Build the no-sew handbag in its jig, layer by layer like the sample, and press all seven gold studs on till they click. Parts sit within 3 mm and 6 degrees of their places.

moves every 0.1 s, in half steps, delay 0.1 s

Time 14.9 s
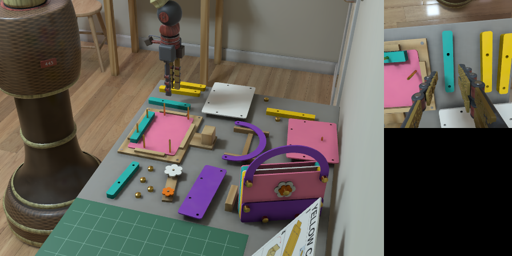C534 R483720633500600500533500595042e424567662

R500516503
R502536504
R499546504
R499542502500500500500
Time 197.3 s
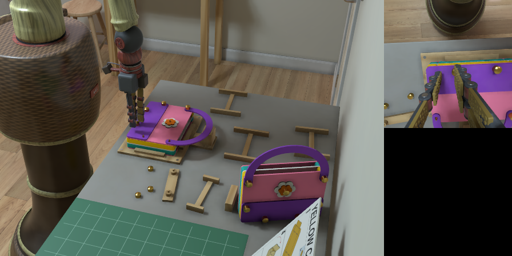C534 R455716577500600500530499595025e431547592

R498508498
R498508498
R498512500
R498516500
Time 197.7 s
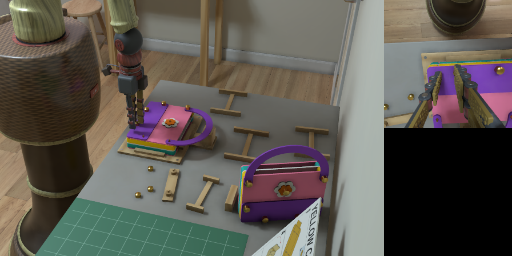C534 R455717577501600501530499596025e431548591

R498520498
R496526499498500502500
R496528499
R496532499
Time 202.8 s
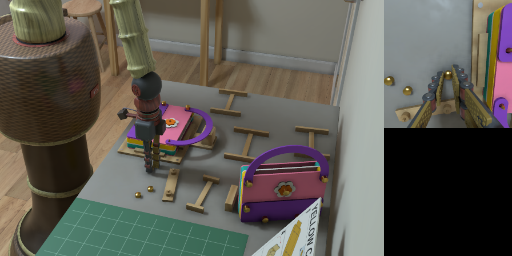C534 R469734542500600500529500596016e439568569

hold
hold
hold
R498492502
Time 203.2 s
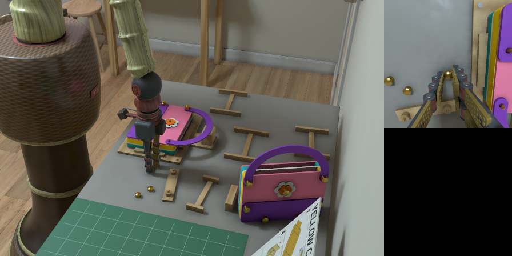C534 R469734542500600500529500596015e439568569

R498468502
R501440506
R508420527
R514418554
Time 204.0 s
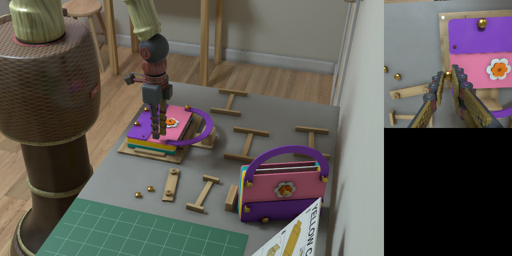C534 R475714560500600499529501596015e436551584

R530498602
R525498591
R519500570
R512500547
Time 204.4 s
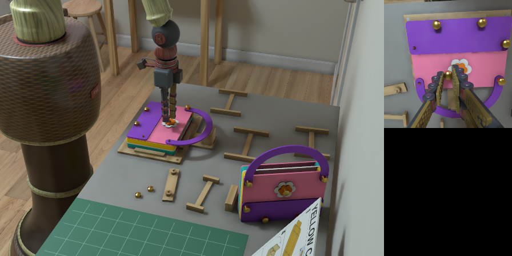C534 R482713581500600499529501596016e441549597

R505500522
hold
hold
hold
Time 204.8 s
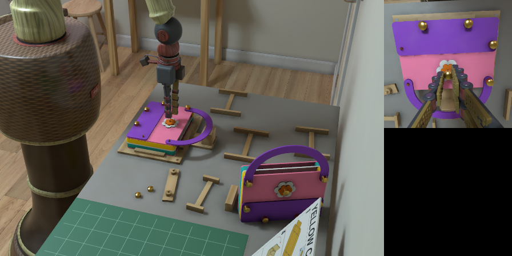C534 R483714585500600500529500596015e442549601

hold
hold
hold
R498498498
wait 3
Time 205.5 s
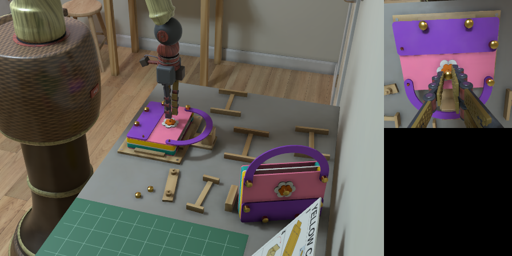C534 R483714585500600500529500596015e442549601

R498508498
R498518500
R498516500
R500508500
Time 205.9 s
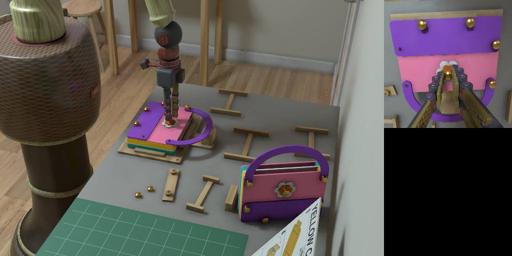C534 R483717585500600500529500596015e444551600

R498506500
R496504501
R496502499
R498498498
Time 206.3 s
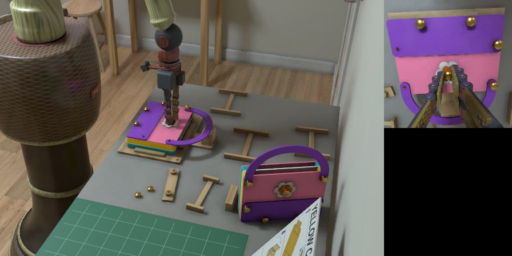C534 R483719585500600500529500596015e445553600

hold
hold
R498500500498500500500
R498502500
hold
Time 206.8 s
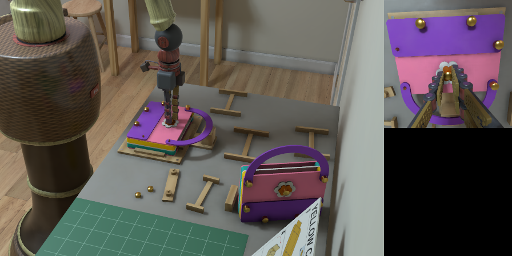C534 R483719585500600500529500596015e445553600

hold
R498498498
hold
hold
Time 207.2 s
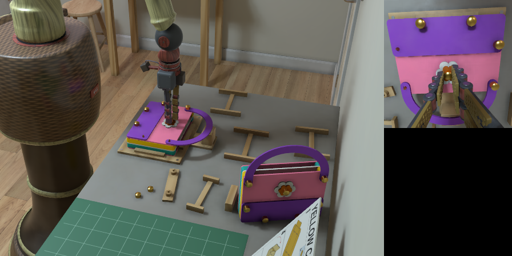C534 R483719585500600499529501596015e445553600

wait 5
R498496498500500500510
hold
hold
R498498500
hold
hold
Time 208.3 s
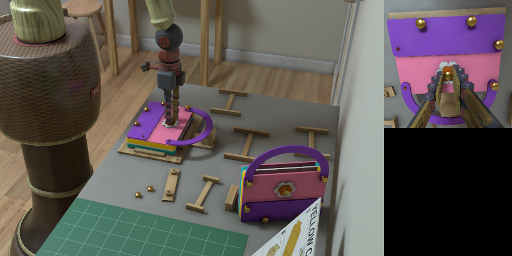C534 R483719585500600499529501596021e445553600

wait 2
R498496498
R498492498
R498488498502500498500
R498488498
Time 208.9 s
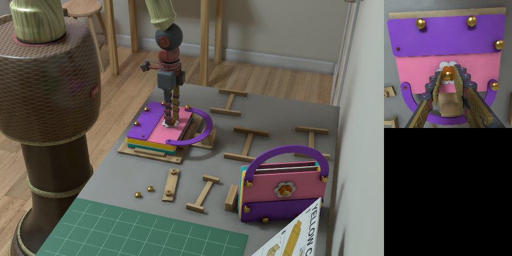C534 R483718585500600499529501596025e445553600

R496488499
R496488499
R497490495
R496492491
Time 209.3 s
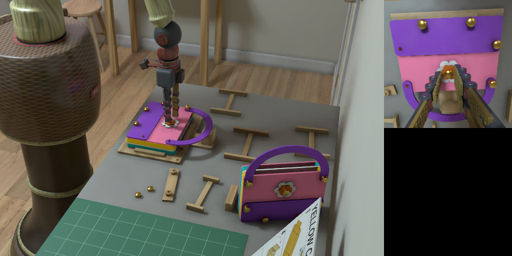C534 R483716585501600500529500596025e443551600

R496492489
R496492489
R494496491
R494498491
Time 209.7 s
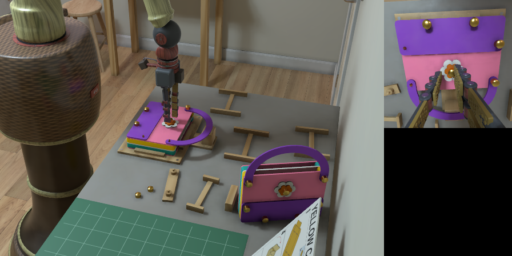C534 R483715583501600500529500596025e442550599

R494498489
R496502491
R497506497
R498508498
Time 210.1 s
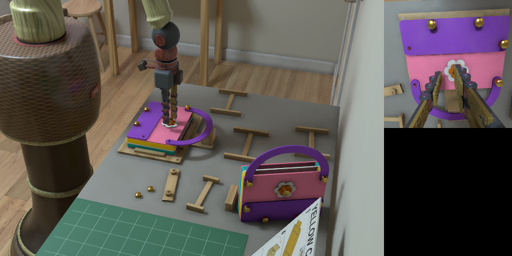C534 R482716581501600500529500596025e442551598

R498508498
R498512500
R498518500
R498522498
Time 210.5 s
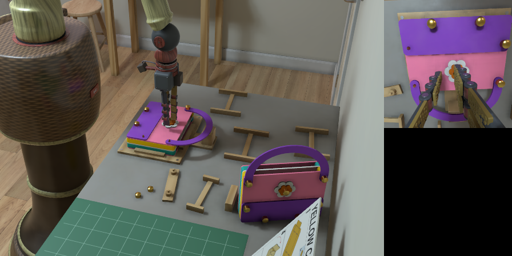C534 R482717581501600500529499596024e443552597

R498526498
R498528498
R497532497
R500498498500500500500
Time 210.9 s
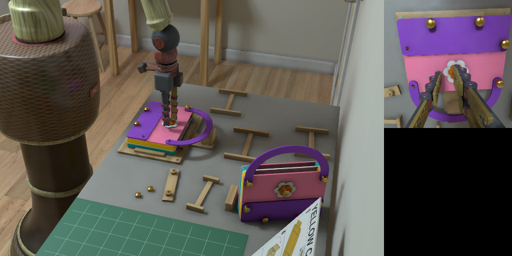C534 R482717581501600502529498596024e444553596

R497498497498500500500
hold
hold
hold
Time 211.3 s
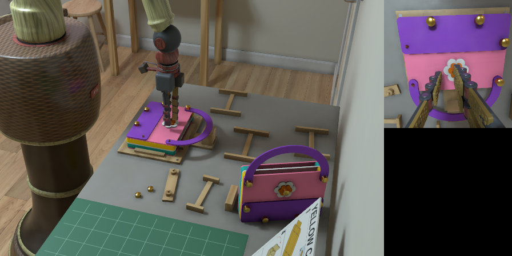C534 R483717580501600502529497596024e443552596

hold
R491482494497498503509
R488464482497496503500
R487464450498490500500
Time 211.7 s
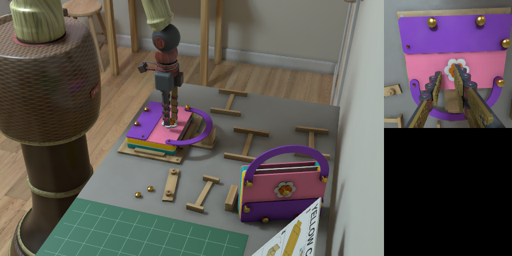C534 R482716580500600501529499596025e442551597

R482480416500482500500
R478498396500476500500
R479510390500472500500
R479516392498470500500
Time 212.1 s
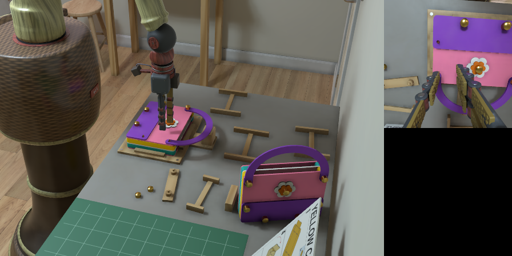C534 R479712564500600500517500599034e437549589

R478518394498470500500
R476520397498472500500
R476522397496472501500
R479522400496474501500
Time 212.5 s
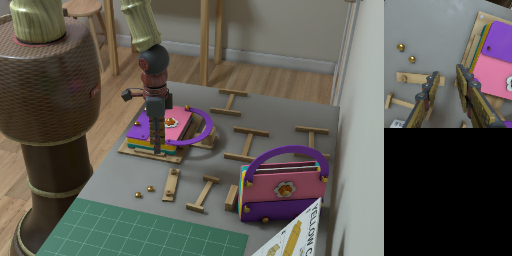C534 R474716541500600501495499600034e435556574

R481520412498480500500
R486514433498486500500
R491508457496492501500
R496500480496496501500
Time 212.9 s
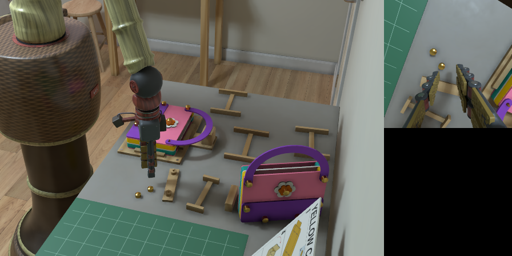C534 R470721521499600500479500598034e433563563

R497498497
hold
hold
hold
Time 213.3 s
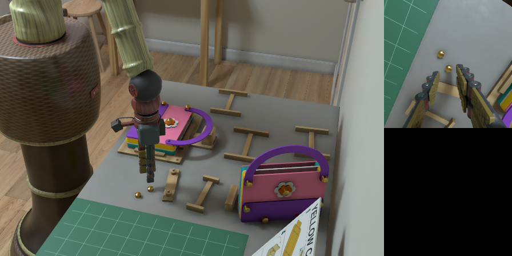C534 R470722518499600499477501597034e433564562

hold
R499496504
hold
R499496504
hold
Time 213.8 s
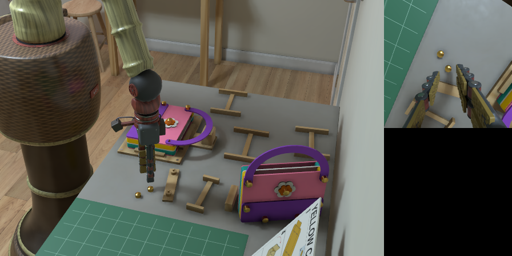C534 R470722519499600499478501597034e433564562

hold
R500516502502500498500
R502536502503500497500
R502546502
R502542502
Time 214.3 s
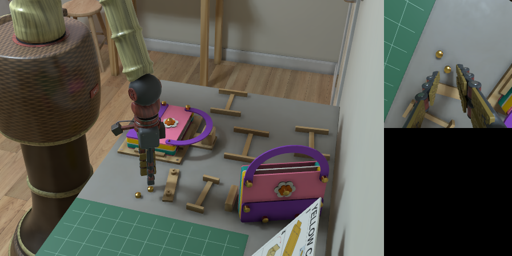C534 R470726519500600500478500597034e434567560

R499534504
R499522504
R498508502
hold
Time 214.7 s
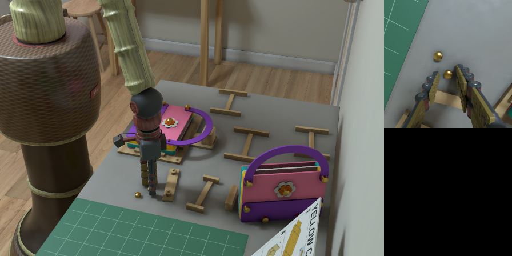C534 R470734519500600500478499597034e436574558

hold
hold
R498496502500500500466
hold
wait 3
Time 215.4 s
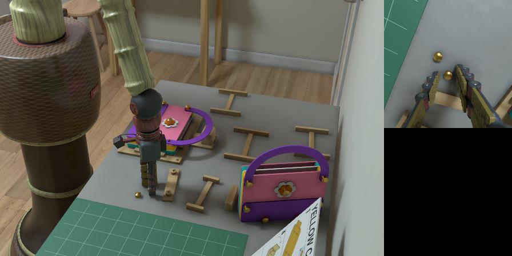C534 R470734519500600500478500597034e436574558

hold
hold
hold
hold
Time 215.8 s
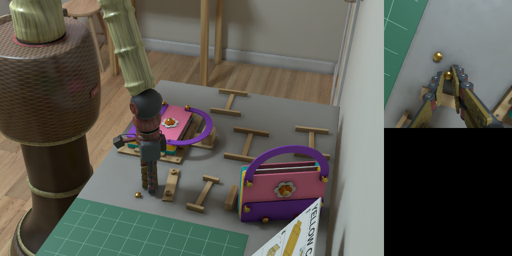C534 R470734519500600500478500597016e436574558

hold
hold
hold
R498494502
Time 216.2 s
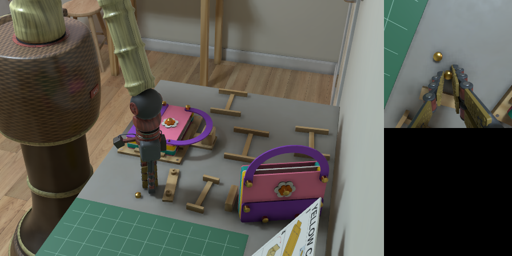C534 R470734519500600500478500597015e436574558

R498478509
R496460521
R492448551
R486450581
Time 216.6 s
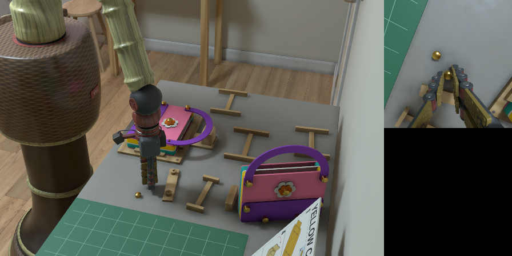C534 R470730520500600500478500597015e435570560

R484456597
R482462600
R482468600
R482472600
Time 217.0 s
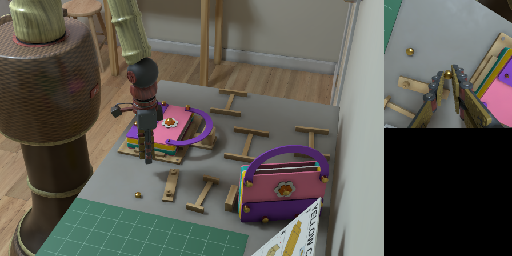C534 R467721540500600499478501597015e433558572

R483476596
R486478587
R489484566
R491490545
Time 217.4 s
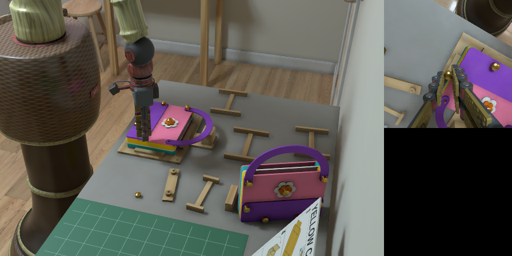C534 R464716560500600499478501597015e432550584

R496494521
hold
hold
hold
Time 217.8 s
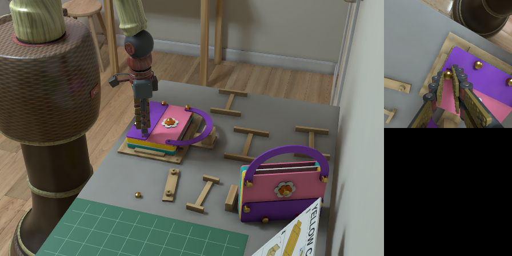C534 R463715566500600500478500597015e432548587

hold
hold
R494500501
R492504502498500498500
R494508501
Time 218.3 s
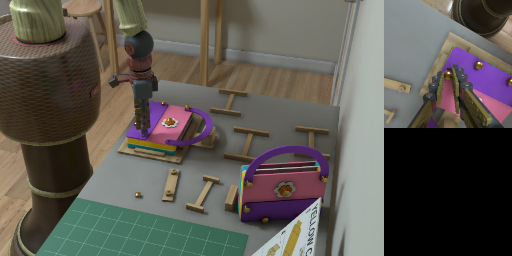C534 R463715566500600500478500597015e432548587

R496510501
R498508500
R498506500
R498506500
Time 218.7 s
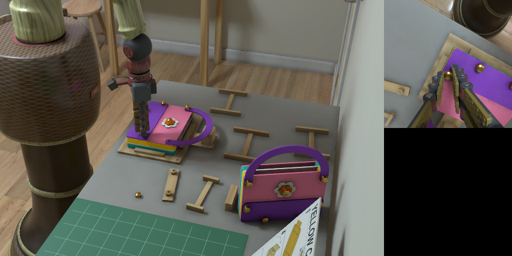C534 R462718566501600500478501597015e433550586

R498506500
R498502500
hold
hold
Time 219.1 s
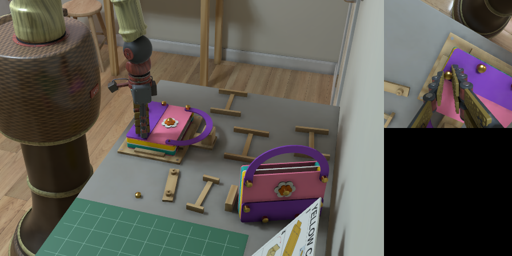C534 R463719566501600500478501597015e434551586

hold
R496500501500500502500
hold
R496500501
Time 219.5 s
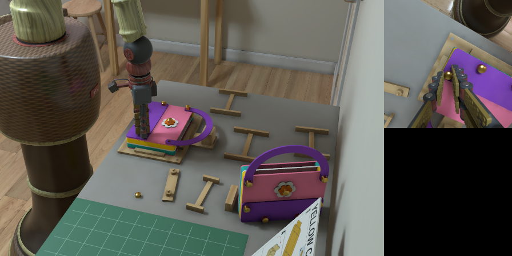C534 R463720566500600500478500597015e434551585

hold
hold
R496500501500500500510
hold
hold
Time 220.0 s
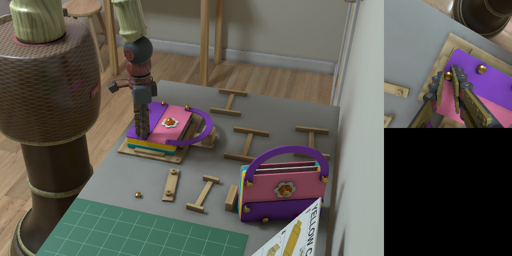C534 R463720566500600500478500597015e434552585

hold
hold
hold
R498494500
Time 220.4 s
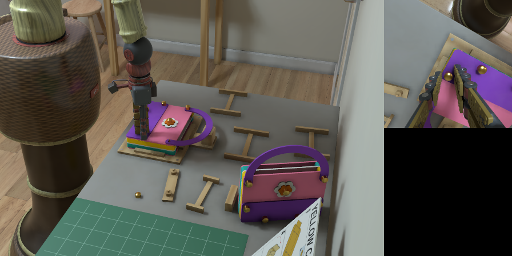C534 R462720566500600500478500597025e434552585

R498490500
R500486498
R500486498
R500486498
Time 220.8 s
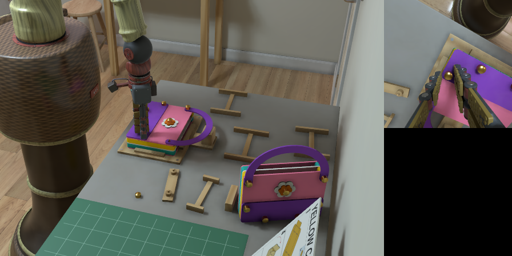C534 R462719565500600500478500597025e434551586

R501488496
R502490491
R502492489
R500494490
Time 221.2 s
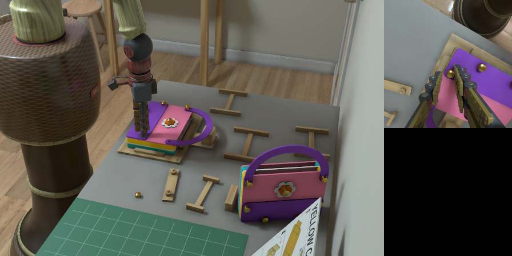C534 R463717564500600500477500597025e433550586

R500496490
R500498490
R502500491
R501504496
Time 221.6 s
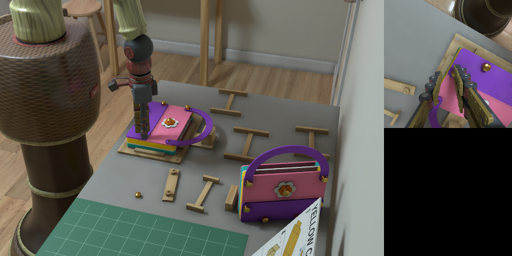C534 R463716562500600500478500597025e432550584

R500508498
R498508500
R498512500500500500500
R498516500
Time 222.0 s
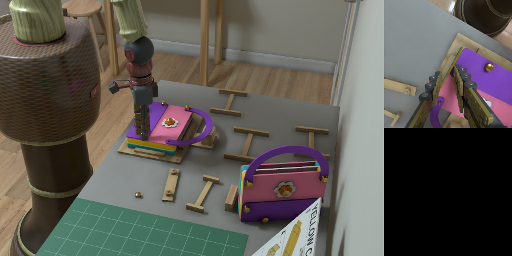C534 R464717561500600500478500597025e433551584

R498520500
R496524501
R496528501
R494532501
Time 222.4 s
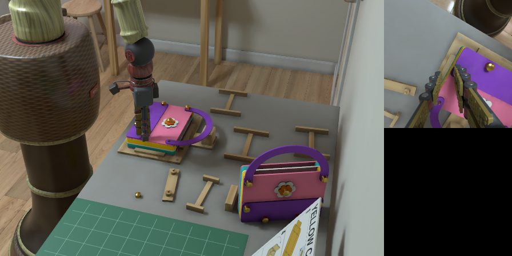C534 R464718561500600501477499597025e434552583

R500498500500500500500
R498498500498500500500
hold
hold
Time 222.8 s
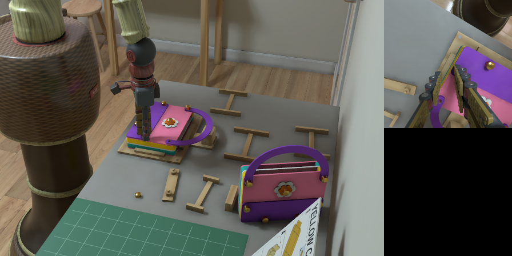C534 R465718560499600502477498597025e434552583

hold
hold
R491482498498502498509
R491466486498506500500
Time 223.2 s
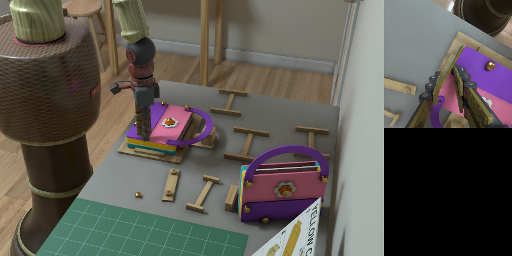C534 R464718560500600501477499597025e434551583

R494468452498514500500
R491486420498524500500
R491504402500530500500
R492516395500534500500
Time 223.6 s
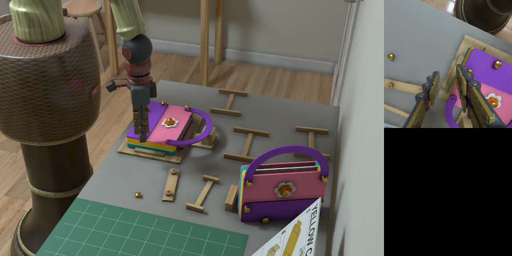C534 R463713551500600500488500599034e429549580

R492520395498536498500
R491522400496536499500
R489522408496532501500
R490520416498528500500
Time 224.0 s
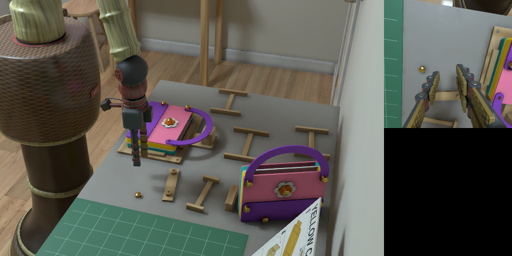C534 R461718528500600500514500599034e428556566

R495514436498520500500
R495510458498510500500
R498502482496504499500
hold
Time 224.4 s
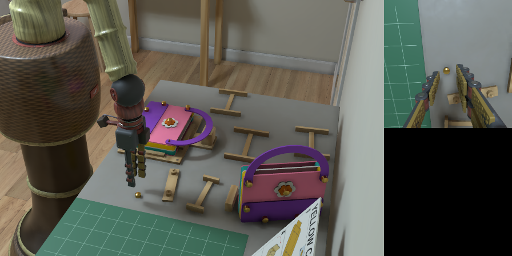C534 R460722513500600500529500596034e427563558

hold
R498496502
R500500500
R506514499502500502500
